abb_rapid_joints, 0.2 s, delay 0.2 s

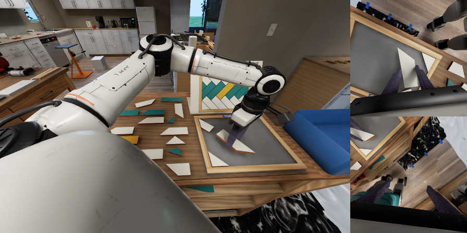R joints -7 138 40 121 -36 85 -131, 299 -222 308, 0 0 -100, 0 -100 0, 128. L joints 103 23 -106 85 103 -81 -40, 505 105 96, -1 1 -100, -99 14 1, 47. Torso joints 397. Base. Head 46 42. Camera 129 60 493, 52 53 -67, 72 -70 0
T_ROB_R: MoveAbsJ [-6.5,137.7,39.6,120.9,-36.2,85.1,-131.1], vmax, fine, tool0;
T_ROB_R: g_MoveTo 128.0;
T_ROB_L: MoveAbsJ [102.5,23.3,-105.9,84.6,103.0,-81.2,-39.6], vmax, fine, tool0;
T_ROB_L: g_MoveTo 47.4;
Set_torso [397.4];
Set_base [0.0,0.0,0.0];
Set_head [45.8,42.0];

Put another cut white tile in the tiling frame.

T_ROB_R: MoveAbsJ [-6.4,137.6,39.7,120.7,-36.1,85.2,-131.2], vmax, fine, tool0;
T_ROB_L: MoveAbsJ [96.6,3.8,-105.8,58.1,103.9,-80.7,-36.1], vmax, fine, tool0;
T_ROB_L: g_MoveTo 37.4;
Set_torso [396.5];
